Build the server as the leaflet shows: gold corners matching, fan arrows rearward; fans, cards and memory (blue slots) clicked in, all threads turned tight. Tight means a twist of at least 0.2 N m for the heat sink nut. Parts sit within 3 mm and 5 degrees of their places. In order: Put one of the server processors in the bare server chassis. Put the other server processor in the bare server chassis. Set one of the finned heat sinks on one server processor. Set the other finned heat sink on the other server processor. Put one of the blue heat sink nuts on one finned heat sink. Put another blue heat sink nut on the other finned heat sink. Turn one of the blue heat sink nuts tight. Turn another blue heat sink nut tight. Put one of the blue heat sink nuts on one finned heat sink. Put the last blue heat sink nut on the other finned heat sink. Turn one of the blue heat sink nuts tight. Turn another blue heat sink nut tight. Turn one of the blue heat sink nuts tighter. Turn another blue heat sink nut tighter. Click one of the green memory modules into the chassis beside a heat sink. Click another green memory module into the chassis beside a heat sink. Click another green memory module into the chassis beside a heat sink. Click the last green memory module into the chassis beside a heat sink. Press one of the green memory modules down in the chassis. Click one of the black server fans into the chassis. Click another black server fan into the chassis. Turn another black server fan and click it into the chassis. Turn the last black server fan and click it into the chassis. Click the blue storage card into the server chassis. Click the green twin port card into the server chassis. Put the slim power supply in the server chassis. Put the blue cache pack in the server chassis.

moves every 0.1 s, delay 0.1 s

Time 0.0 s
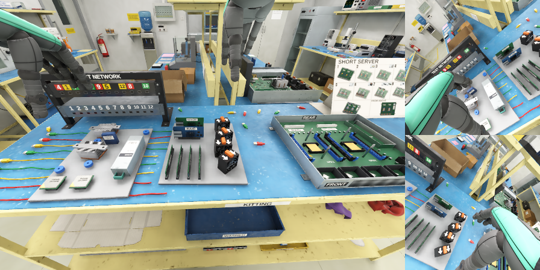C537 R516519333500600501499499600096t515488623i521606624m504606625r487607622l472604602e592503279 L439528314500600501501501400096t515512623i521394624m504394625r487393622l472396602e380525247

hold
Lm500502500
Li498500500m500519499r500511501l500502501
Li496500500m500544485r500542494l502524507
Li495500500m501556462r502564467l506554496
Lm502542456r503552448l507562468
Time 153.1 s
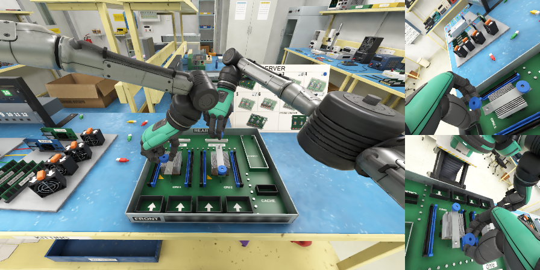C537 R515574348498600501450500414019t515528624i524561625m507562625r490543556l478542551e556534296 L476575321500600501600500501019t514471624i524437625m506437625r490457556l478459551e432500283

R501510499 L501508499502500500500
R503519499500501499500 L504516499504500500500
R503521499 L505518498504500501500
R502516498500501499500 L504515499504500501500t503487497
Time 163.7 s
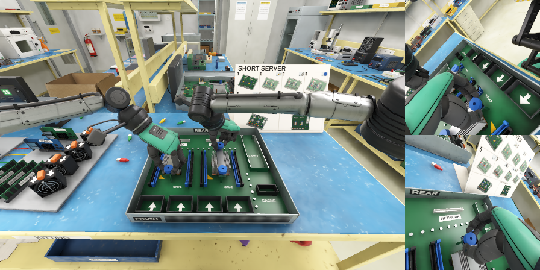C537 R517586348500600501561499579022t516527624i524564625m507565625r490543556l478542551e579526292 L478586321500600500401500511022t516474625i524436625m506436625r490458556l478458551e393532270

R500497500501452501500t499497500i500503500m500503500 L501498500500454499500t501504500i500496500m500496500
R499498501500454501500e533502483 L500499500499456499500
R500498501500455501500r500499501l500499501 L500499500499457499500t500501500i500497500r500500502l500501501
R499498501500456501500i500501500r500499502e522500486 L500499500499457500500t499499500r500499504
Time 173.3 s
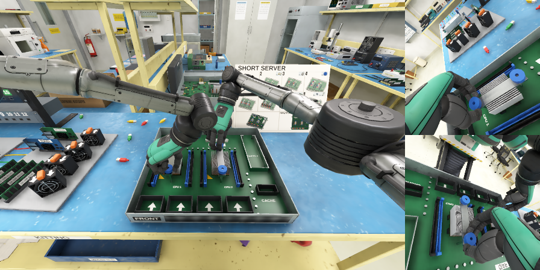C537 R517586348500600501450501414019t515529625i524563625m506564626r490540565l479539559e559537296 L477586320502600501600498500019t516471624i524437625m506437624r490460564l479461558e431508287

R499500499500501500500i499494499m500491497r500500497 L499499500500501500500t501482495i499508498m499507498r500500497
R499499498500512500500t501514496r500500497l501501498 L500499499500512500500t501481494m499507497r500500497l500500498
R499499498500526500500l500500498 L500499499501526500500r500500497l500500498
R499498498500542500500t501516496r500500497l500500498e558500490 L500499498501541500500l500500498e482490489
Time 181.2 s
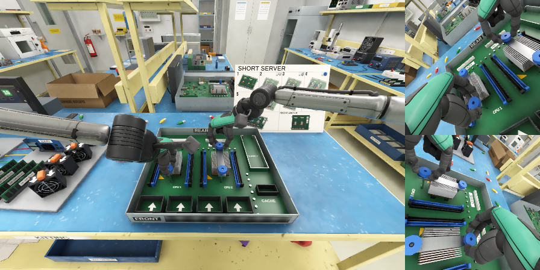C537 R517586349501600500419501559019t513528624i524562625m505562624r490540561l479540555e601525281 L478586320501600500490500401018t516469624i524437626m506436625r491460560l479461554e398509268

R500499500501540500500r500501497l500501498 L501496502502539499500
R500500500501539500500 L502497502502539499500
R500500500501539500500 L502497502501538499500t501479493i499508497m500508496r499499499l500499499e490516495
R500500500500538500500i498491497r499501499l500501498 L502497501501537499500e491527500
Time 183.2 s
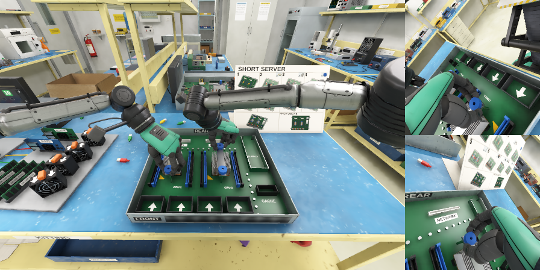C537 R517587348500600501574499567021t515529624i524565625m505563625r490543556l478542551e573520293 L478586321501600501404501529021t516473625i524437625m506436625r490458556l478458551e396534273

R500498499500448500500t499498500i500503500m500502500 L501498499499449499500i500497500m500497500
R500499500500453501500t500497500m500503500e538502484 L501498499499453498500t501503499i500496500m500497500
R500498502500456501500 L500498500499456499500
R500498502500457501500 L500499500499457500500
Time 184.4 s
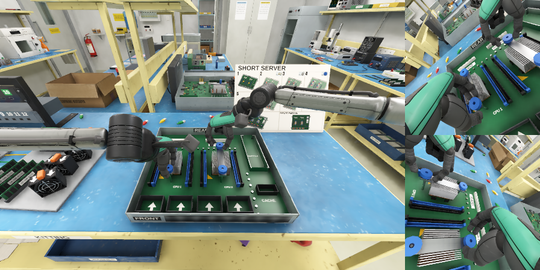C537 R516586348501600501411500545031t515524624i524569625m506570625r490541563l478540557e600529282 L477586321502600501506501400030t515476624i524430625m506431625r490459563l479462557e396526272

R501500499500445500500r500499501 L500500500498445501500r500500502
R501501499500441500500r500499501 L500501500498442501500r500500502e549487528
R501501500500440500500 L500501500498441501500l500499501e553469520
R501500501500443500500r500500501 L499499500499443501500e552457510
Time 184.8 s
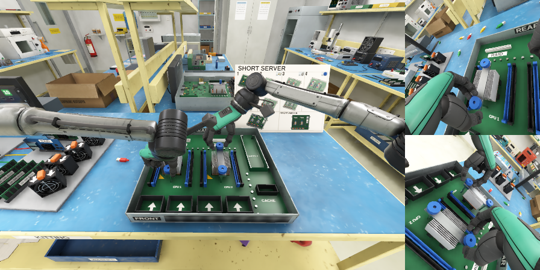C537 R516586348500600501404501472031t515524624i524569625m506570625r490541565l478539559e587537290 L477586320503600501572499431030t515476624i524430625m506431625r490460565l479462559e413523284

R501501501500447499500 L499500500499446500500e544467505
R501500501500462499500 L500499500499460500500e529481502
R500499501500481499500 L500498500499481500500
R501500500 L500500499499495500500
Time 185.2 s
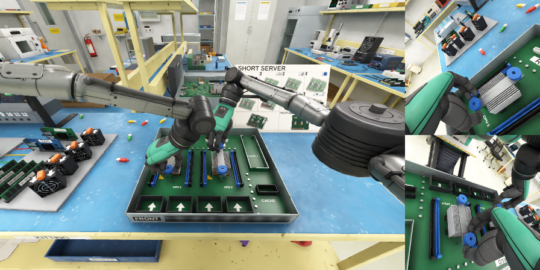C537 R517587348499600501446500416031t515524624i524569625m506570625r490540566l478539559e561537295 L477586321502600502600498496030t515476624i524430625m506431625r490460566l479461560e430510287

hold
hold
hold
Rt500503500i500497500m500497500 Lt500498500i500503500m500502500
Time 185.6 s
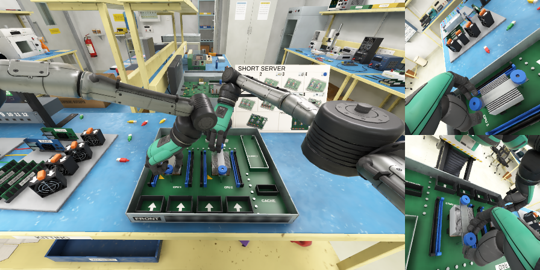C537 R517587348500600501450501414031t515524624i524569625m506570625r490540566l478539559e559537296 L477586321502600501600498500030t515476624i524430625m506431625r490460566l479461560e431510288

Rt500505500i500495500m500496500 Lt500492500i500505500m500504500
R500499499i500495500m500496500 Lt500496500
Rt500504500i500495500m500496500 Lt500497500i500505500m500504500
Rt500499500i500496500m500496500 Lt500502500i500505500m500504500
Ri500497500m500496500 Lt500501500i500501500m500501500
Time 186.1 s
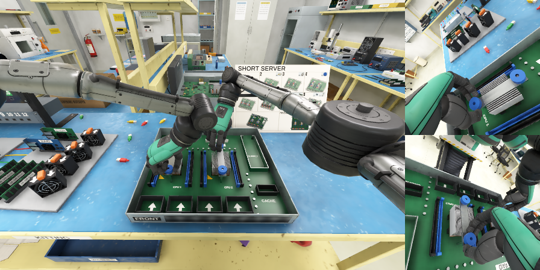C537 R517587348500600501450501414022t515527624i524564625m506565625r490540566l478539559e559537296 L477586321502600501600498500022t515472624i524435625m506435625r490460566l479461560e431510288

Rt501508498i499497499m500498499r500500499 Lt500492498i499503499m500502499r500500499l500500499
R500500500t501517496i499495498m500496498r500500497l501500498 Lt501484496i498506498m500505498r500500497l501500497
R500500500500503500500t502522493i499492497m500493496 L501499500500503500500t501480494i498509497m500507497
R499499499500515500500t502520494i499492497r500500497l501501497 L500499499500515500500t501485496i499508497m500505498r500500497
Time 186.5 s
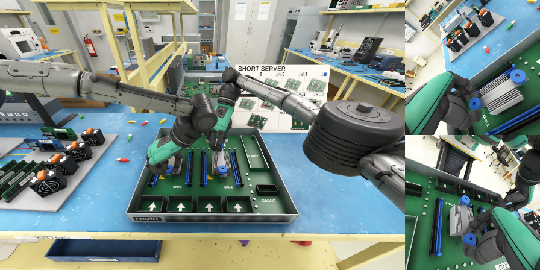C537 R517587348500600501449501414020t515529624i523562625m506564625r490540565l479539559e559537296 L477586321502600501600498500019t515471624i524436625m506437624r490460565l479461559e431510288

R499499498500529499500i498491497m499491497r500500497 L500499499501529500500t501488497r500500497l501500498e490490493
R499498498501544500500i498491497m499491497l500500498 L500499498501544500500i499508498l500500498
R498498498501554500500r500500497l500500498e568499482 L501499498501554500500r500500497l500500498
R498498498500559501500l500500498 L500499498501559500500t501486496i498509497m500506498r500500497l500500498e462493480
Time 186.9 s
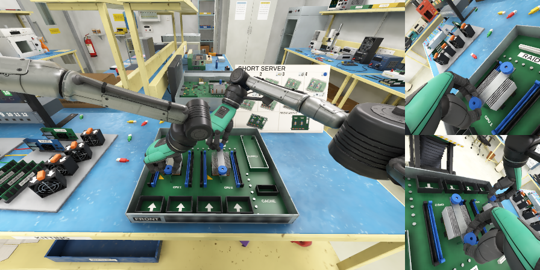C537 R517587348501600501421502438018t515530624i523562625m506563625r490540561l479540556e575538294 L477587321502600501593499463018t515470624i524436625m506438624r491460561l479461556e426507285

R497498499500559501500 L500498498501559500500t501485495i498511496m500507497l500499498
R497498500500555501500t502520494r500501497l500501498 L500498499501555500500t501483495i498513496m500508497r499499497l500499498e457501474
R498498500501551501500e527475482 L500498499501551500500l500499498
R498498501501547501500 L501498500501547499500
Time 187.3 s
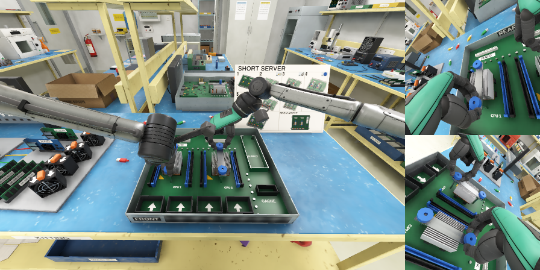C537 R517587348501600501401501516018t515529624i523561625m506563625r490541559l479540553e597535285 L477586320501600500537500407018t516469624i524435625m506437625r490460558l479460553e410505276

R499499501501544501500t502521493i499493498r499501499l500501498 L501497501501544499500i498512496r500499499l500499499
R500499501500542500500e499474496 L501497502501542499500
R500499501500540500500e496485500 L501497502501540499500t502485496i498510497r500498499l500499499
R500499501501539499500r500501499 L502497501501538499500t502483495i498510497
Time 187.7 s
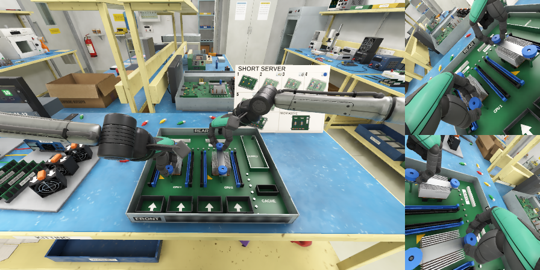C537 R517587348500600500430500571018t514529624i524561625m506563625r490542557l478542551e601524281 L478586321501600500474500404018t515470624i524437625m506437625r490458556l478459551e396510266

R501499501501538499500 L502497501502537499500t502482494
R501499501501538499500 L502497501502537499500e490520496
R501500500500538499500 L502497500501537500500i499509497e489533501
R501500500500538499500t504519494i499492497m500490496e484495509 L502498499501537500500e493538505
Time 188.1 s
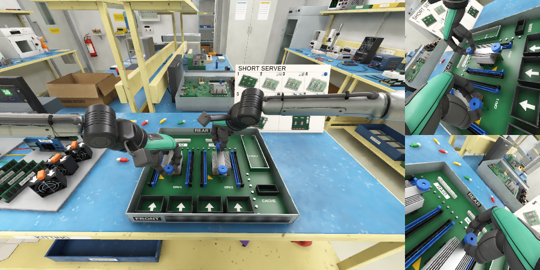C537 R517586348499600501476499597018t513530624i524561625m506564625r490543556l478542551e597521283 L478586321501600500428501431018t515472624i523438625m506439624r490457556l478458551e390515261

R502500500500541498500 L502498499501540500500e499539510
R502501500500547498500e460498518 L502499498500546500500e507536517
R501500500500553498500 L501500498500553500500t500480493
R501501501500557499500 L500501498500557500500
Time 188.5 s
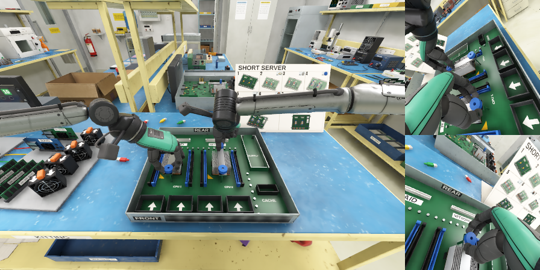C538 R517586348499600501534499594018t515530624i524562625m507564625r490543556l478542551e585519288 L478586321500600501402501482018t516471624i524438625m506439624r490457556l478458551e390530265

R501501501499554499500e452509513 L500501499500554500500e530508531
R501501500499534499500 L501501499499535500500
Lt499482494
hold
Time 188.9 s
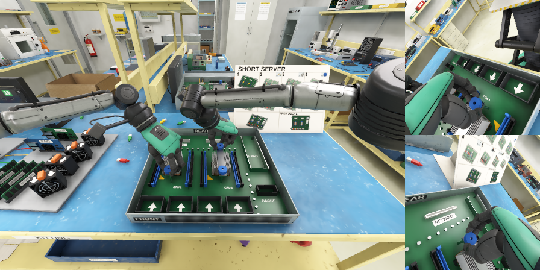C537 R517587348500600501586500551018t515530624i524561625m507564625r490543556l478542551e568522294 L478586321502600501412501548017t517470624i524437625m506438624r490457556l478458551e399535276

hold
R501500499500488500500t502513496i498494498m499493497 L501500498499489500500t499489497i499505498m500504498
R501500499500475500500t501504499i500498499m500498499 L501499498499475500500t500497500i500501500m500501500
R501500498500459500500t499499500i500501500m500501500 L501499499500459501500t501500500i500499500m500499500e476493476
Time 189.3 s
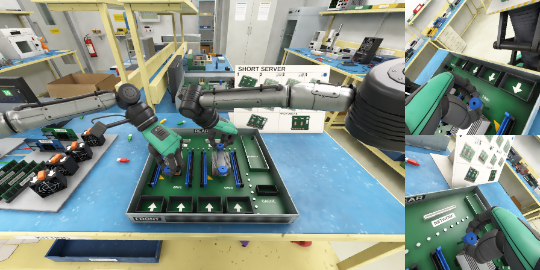C537 R517587348500600501584500554018t516530624i524562625m507564625r490543556l478542551e569522293 L478586321502600500411501545018t516471624i524437625m506438624r490457556l478458551e399535276

R500500498500448500500t499499500m501502500e544492486 L502499500499448500500t502500500i500498500m500499500
R500500499500446500500t499498500i500501500m500502500 L501498500499447499500t502501500i500498500m500498500
R500498500500450500500t498498500i500502500m500503500 L501497499499452499500t502501499i500497500m500497500
R500498500500454500500t499496500i500503500m500504500e536501483 L500498499500455500500t502502499i500496500m500496500
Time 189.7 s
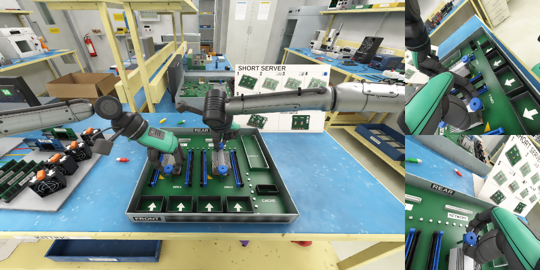C537 R517587348500600501534499594023t516528624i525565625m507566625r490543556l478542551e585519289 L478586321501600500402501481023t515474625i524436625m506437625r490457556l478458551e389531265

R500498501500455501500 L500499500500457500500
R500498502500456501500t500498500i500503500m500501500r500499502l500499501e525504486 L500499500499457499500
R499498502500457501500r500497503l501497503e518503489 L499500500499457499500t499500500i500499500m500499500r500501502l500501501
R499498501501457501500i499502500r500498506l500499504 L499500500499457500500m500498500r500502506l501502505
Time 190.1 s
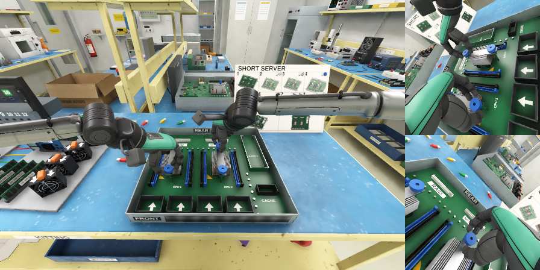C537 R517586348501600500471500596029t515524624i525568625m507569625r490542556l478542551e597521283 L478586321501600500432501427028t517476624i524432625m506433625r490457556l478458551e387528261

R498499500501457501500r500499504l500499503 L499500500499458501500t498500501m500498501r500501505l500501504
R499499500500457501500m500501500r500500503l501499506 L500501499499458501500i499499501r500501503l500501503
R500499500500457501500r500500502e498519505 L500501500500457501500r500500502l500500502
R500499499500457501500r500500502 L500501499499456501500r500500502
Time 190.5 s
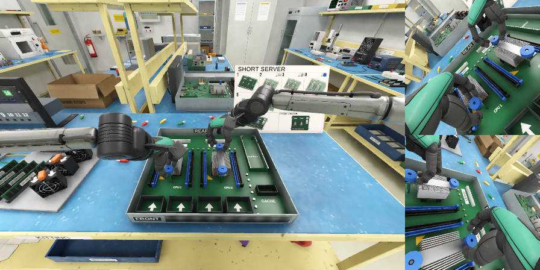C537 R516587349501600501422500562030t515524624i524569625m507569625r490540562l478539555e601526282 L477586321502600500485500401030t515476624i524431625m506431625r490459561l478460555e392526268

R500499498500452500500r500500502 L500500499499452500500r500500502
R501499499500446500500r500500502e470519519 L500500500499446500500r500500502l501500502e544498533
R501500499500442501500r500500502 L500501500498442501500r500500502e550490531
R501500500500440501500 L500501500498440501500r500500502e555473524
